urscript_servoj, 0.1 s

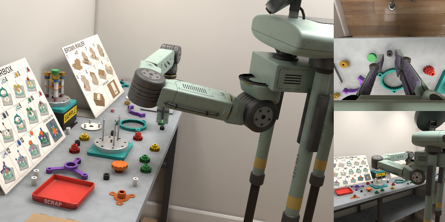R joints -9 99 78 124 76 95 83, 452 -313 52, 0 1 -100, 34 94 1, 28. Torso joints 576. Base. Camera 778 1246 600, -20 -93 -31, -98 18 10
servoj([-0.1552, 1.7278, 1.3554, 2.1631, 1.3186, 1.6647, 1.4566])
rq_move(195)
set_torso([0.576])
set_base([0.000, 0.000, 0.0000])

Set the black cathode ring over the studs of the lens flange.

servoj([-0.1568, 1.7172, 1.3747, 2.1715, 1.3386, 1.6526, 1.4518])
